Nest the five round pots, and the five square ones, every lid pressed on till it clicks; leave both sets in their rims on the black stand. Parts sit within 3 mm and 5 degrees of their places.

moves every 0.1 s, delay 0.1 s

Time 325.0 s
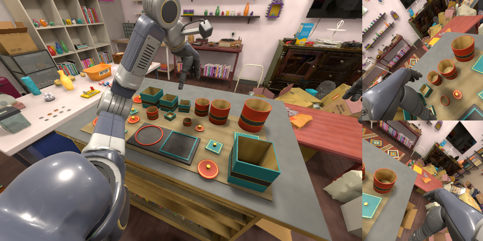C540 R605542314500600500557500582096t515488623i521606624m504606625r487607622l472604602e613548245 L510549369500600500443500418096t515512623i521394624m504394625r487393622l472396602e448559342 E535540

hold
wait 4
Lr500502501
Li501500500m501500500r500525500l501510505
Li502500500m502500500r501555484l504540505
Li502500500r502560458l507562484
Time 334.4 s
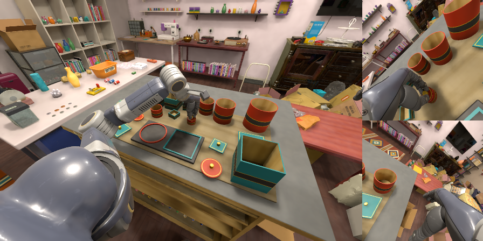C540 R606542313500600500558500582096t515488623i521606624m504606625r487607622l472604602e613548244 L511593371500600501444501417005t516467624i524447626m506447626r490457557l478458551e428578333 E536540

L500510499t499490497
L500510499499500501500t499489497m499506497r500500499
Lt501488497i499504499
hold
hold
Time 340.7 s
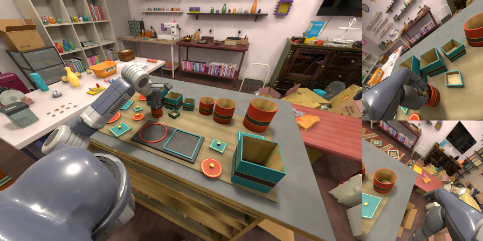C540 R606542313500600500558500582096t515488623i521606624m504606625r487607622l472604602e613548244 L468591386497600507484506401005t515466624i524447625m506445626r490458558l479459553e409580318 E536540

Lt499497499i500501499m500502499
Lt500499500i500501500m500501500
Lt500501500i500498500m500498500
Lt500503500i500497500m500497500
Lt500503500i500496500m500496500
hold
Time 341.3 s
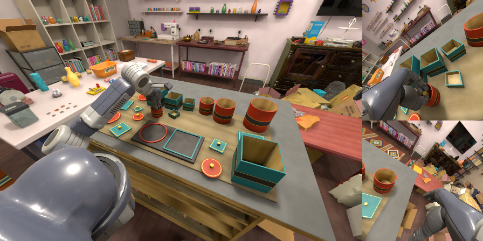C540 R606542313500600500558500582096t515488623i521606624m504606625r487607622l472604602e613548244 L468591386497600507484506401011t515469625i524444625m506442626r490458558l479459553e409580318 E536540

Lt501500500
hold
L500498499m500499500
L500496499m500499500
L501492499i500499500m500499500
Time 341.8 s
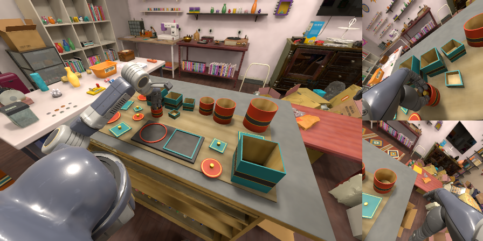C540 R606542313500600500558500582096t515488623i521606624m504606625r487607622l472604602e613548244 L468591386497600507484506401012t516469625i524442625m506441626r490458558l479459553e410580318 E536540

L501488498t499499500i500497500m500498500r500500502l500501502
L500486498l500502503
L500485499r500503504l500501502
L500488499t500499500r500502504l500500502
Lm500500499l500500502
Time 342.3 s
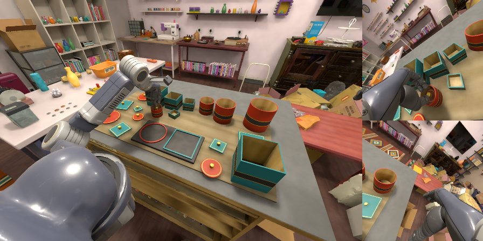C540 R606542313500600500558500582096t515488623i521606624m504606625r487607622l472604602e613548244 L469584386497600507484506401014t515468625i524439625m506439626r490460562l478461556e410576320 E536540

Lr500500502
Lr500500502l500500502
hold
Lr500499501l501500502
L500498499t500504500i500496500m500496500r500499501
L499493498t500511500i500488500m500489500
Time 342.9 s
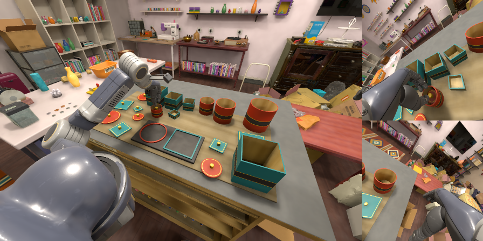C540 R606542313500600500558500582096t515488623i521606624m504606625r487607622l472604602e613548244 L468584386497600507484506401015t515468625i524439625m506438625r490460566l479461559e410576320 E536540

L496487497t500511500
L483487494499500499500e492493493
L468490490497500498500e484497483
L458500486496500498500
L456510485496500498500
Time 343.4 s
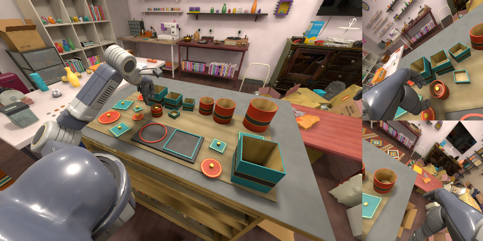C540 R606542313500600500558500582096t515488623i521606624m504606625r487607622l472604602e613548244 L457580382499600503484503401036t515479625i524427625m506428625r490460566l479461560e404575313 E536540

L465519488
L478524492
L490521495499500500500
L497514497
L500507499
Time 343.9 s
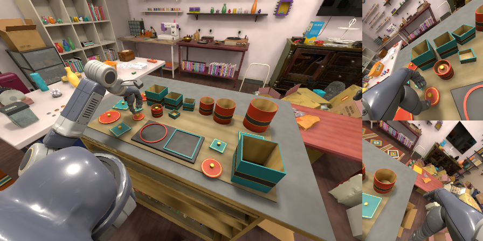C540 R606542313500600500558500582096t515488623i521606624m504606625r487607622l472604602e613548244 L446590379500600500485500401036t515479625i524427625m506428625r490460566l479461560e401585304 E536540

hold
L501500499
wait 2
L500499498
L500500498t500495500i500505500m500504500
L500505498t500494500e499501497
L500510499t500494500i500505500m500504500
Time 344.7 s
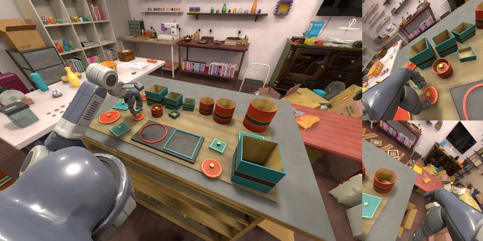C540 R606542313500600500558500582096t515488623i521606624m504606625r487607622l472604602e613548244 L446592379500600500485500401030t515475625i524431625m506431625r490460566l479461560e401586303 E536540

L500511499t500495500i500506500m500504500
L500510499t500495500i500505500m500504500
L500507499t500495500i500506500m500504500
L500504498t500496500i500506500m500504500
Lt500495500i500506500m500504500
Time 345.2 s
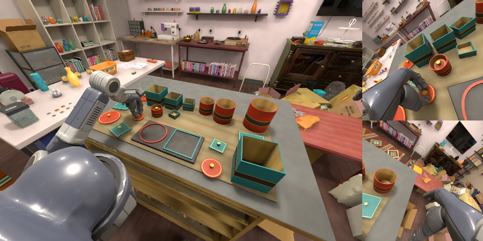C540 R606542313500600500558500582096t515488623i521606624m504606625r487607622l472604602e613548244 L446598379500600500485500401014t515468625i524440626m506437625r490460566l479461560e402589301 E536540

L500500499t500495500i500506500m500504500
Lt500495500i500506500m500504500
Lt500495500i499506500m500504501
Lt500499499i499501499m500504500
Lt500500499
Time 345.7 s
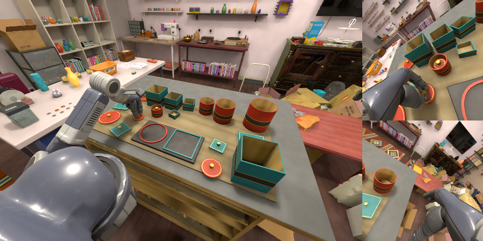C540 R606542313500600500558500582096t515488623i521606624m504606625r487607622l472604602e613549244 L446598379500600500485500401007t514465625i524445626m506442626r490460566l479461560e402590301 E536540

L500499499t501493498i499505499m500501499
L500496499t501488496i499507498m500502498r500500497l500500498
L502486499t501488497
L506476500500501500500m500504498l501500497
L517467504500502500500r500500497
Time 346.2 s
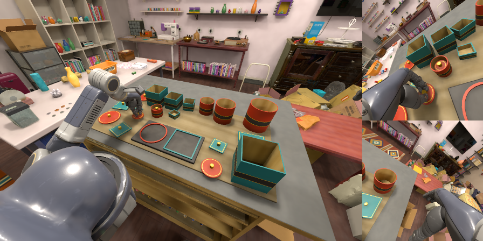C540 R606542313500600500558500582096t515488623i521606624m504606625r487607622l472604602e613548244 L447591379500600500484500401004t514463624i524446626m506442625r490460563l479461557e402586304 E536540

L528462508500503500500l501500498e509466531
L538463511500504500500t502490497r500500497l500500498
L541470512500505500500r500500497l500500498
L535484510500504500500l500500498
L524497506501503500500r500499497l500499498
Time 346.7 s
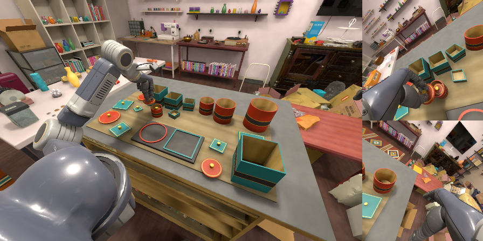C540 R606542313500600500558500582096t515488623i521606624m504606625r487607622l472604602e613548244 L466577385500600499476499403004t514463624i524446626m506442625r491460559l479460554e409571320 E536540

L512506502m500505498l500499498
L504511500
L500510499i498506498r499499499l500499498
L499506499
L500503499
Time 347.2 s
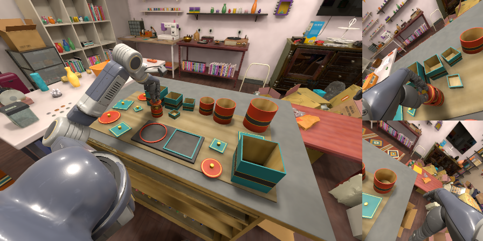C540 R606542313500600500558500582096t515488623i521606624m504606625r487607622l472604602e613548244 L468581386500600500476500403004t514463624i524445626m507442625r490459557l478459551e411574321 E536540

Lr500499499
L500500498
hold
hold
hold
L500503498501500498500t503489497i499507498r500499499e497504496
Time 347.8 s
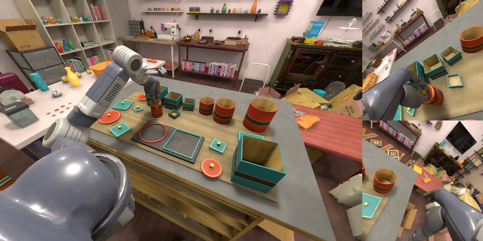C540 R606542313500600500558500582096t515488623i521606624m504606625r487607622l472604602e613548244 L468582386500600500476500403004t514463624i524445626m507442625r490458556l478459551e411575320 E536540

L500507497503500496500e494510491
L500509497m499506498e496513492
L500508498501500498500t502488496e499509496
L500507499e500506498
L500506499500500500500
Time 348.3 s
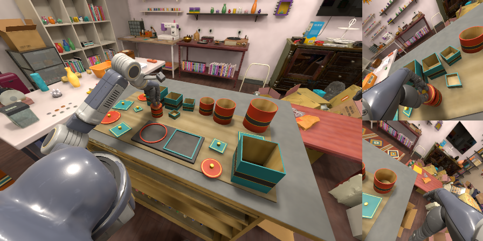C540 R606542313500600500558500582096t515488623i521606624m504606625r487607622l472604602e613548244 L468586386505600503476504403004t515463625i525446626m506442625r490457556l478459551e409580317 E536540

L500505498i498507497
L500506498
L500507498
L500509499
L500510499
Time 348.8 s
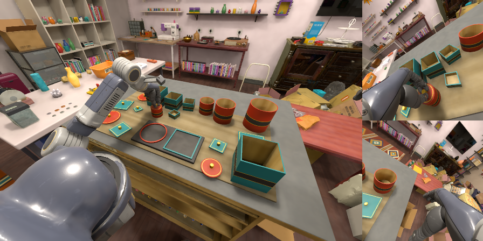C540 R606542313500600500558500582096t515488623i521606624m504606625r487607622l472604602e613548245 L468588386505600504476505403003t515462624i525446626m506442625r490457556l478459551e409581317 E536540

L500509500
L500509500
hold
L500508500
L500503500
L500497500
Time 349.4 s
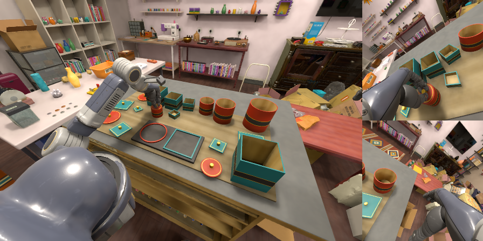C540 R606542313500600500558500582096t515488623i521606624m504606625r487607622l472604602e613549245 L468588386505600503476504403003t515462624i525446626m506442625r490457556l478459551e409581318 E536540

L501488499
L503477499
L513466499
L524462500e516469522
L535463502e522465525
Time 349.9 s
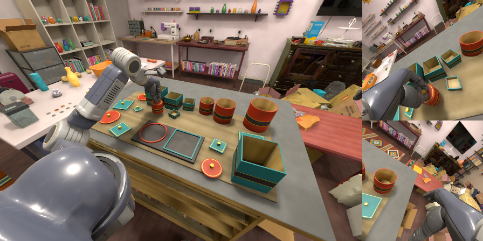C540 R606542313500600500558500582096t515488623i521606624m504606625r487607622l472604602e613548244 L472577386505600503476504403003t515462624i525446626m506442625r490457556l478459551e413571323 E536540

L541468503e527468525
L545473503e531472523
L546476503
L547480503501500500500
L549484503
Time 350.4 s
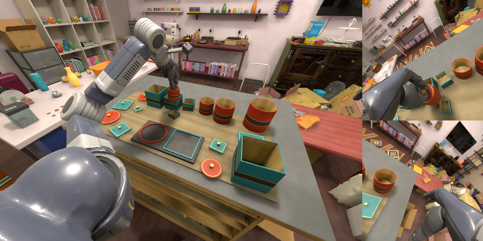C540 R606542313500600500558500582096t515488623i521606624m504606625r487607622l472604602e613548244 L497561389504600503476504403003t515462624i525446626m506442625r490457556l478459551e430556336 E536540

L550487504
L550490504t501488496m500505497e541482511
L550496504
L548501503
L537510502
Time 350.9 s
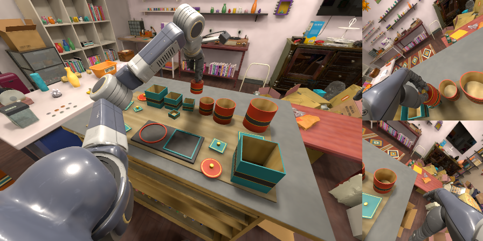C540 R606542313500600500558500582096t515488623i521606624m504606625r487607622l472604602e613548244 L525558391504600503476504403003t515462624i525446626m506441625r490457556l478459551e452548342 E536540

L523517501
L509518500
L502514499
L499510499
L499506499
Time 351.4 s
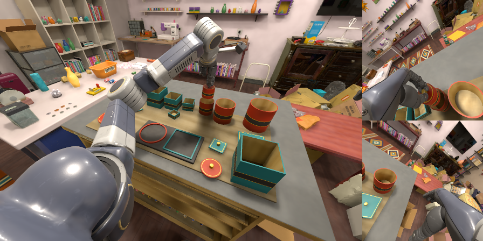C540 R605542313500600500558500582096t515488623i521606624m504606625r487607622l472604602e613548244 L531565392504600503476504403003t515462624i525446626m506441625r490457556l478459551e456553343 E536540

L499503499
L500501499
L500500499
hold
hold
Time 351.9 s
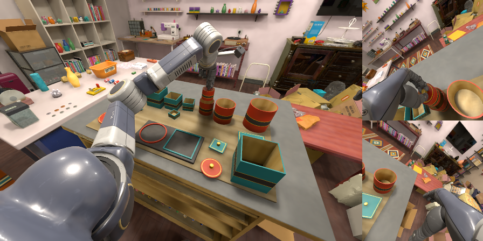C540 R605542313500600500558500582096t515488623i521606624m504606625r487607622l472604602e613548244 L531567392505600503476504403003t515462624i525446626m506441625r490457556l478459551e456554343 E536540

hold
hold
L499500499
hold
L499499498
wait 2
L500501499
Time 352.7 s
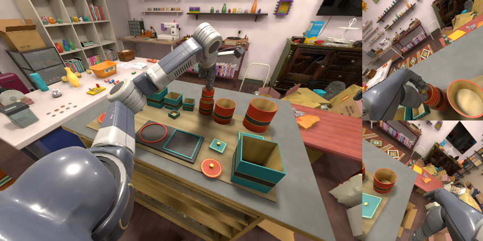C540 R605542313500600500558500582096t515488623i521606624m504606625r487607622l472604602e613548244 L531567392505600503476504403003t515462624i525446626m506441625r490457556l478459551e455554343 E536540

L500505498500500499500
L500509498
L499513499e499505501
L499519499e495508500
L500525499500500500500
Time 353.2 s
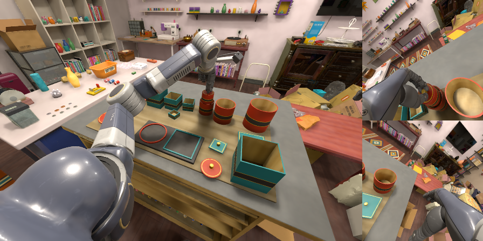C540 R606542313500600500558500582096t515488623i521606624m504606625r487607622l472604602e613548244 L531575392505600503476504403003t515462624i525446626m506441625r490457556l478459551e453557343 E536540

L499529499
L500527499
L500520499
L500511499
L499506499
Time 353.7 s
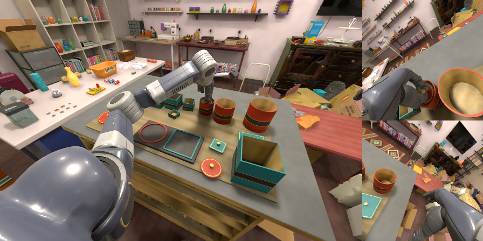C540 R605542313500600500558500582096t515488623i521606624m504606625r487607622l472604602e613548244 L531586392505600503476504403003t515462624i525446626m506441625r490457556l478459551e451565342 E536540

L499504499
hold
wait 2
L500500499t501494498i499504499m500503499
L499498499t501500500i500499500m500501500
Lt500502500i500498500m500498500
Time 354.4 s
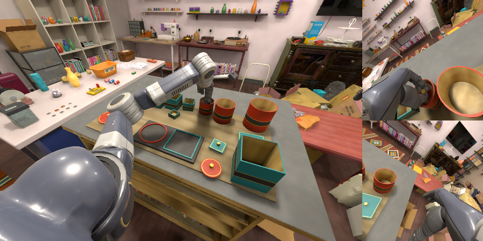C540 R606542313500600500558500582096t515488623i521606624m504606625r487607622l472604602e613548244 L531586392505600503476504403004t515462624i525446626m506441625r490457556l478459551e451565343 E536540

L500497499t500503500i500497500m500497500
L500493498t500504500i500496500m500496500
L500489498m500497500
L500485499i500495500m500499500r500501502l500501501e503489501
L500484499i499497500m500502500r500502504l500501503
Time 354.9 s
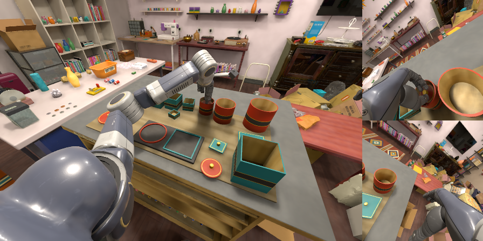C540 R605542313500600500558500582096t515488623i521606624m504606625r487607622l472604602e613548244 L531582392505600503476504403013t515466624i525441626m506436625r490457556l478459551e452563343 E536540

L499489499t500501500l501502507
Lm501502500r500501506
L500499499r500501505l500500503
Lr500500504l500500502
R500499498 L500499498t500504500i500496499m500496500l500500502
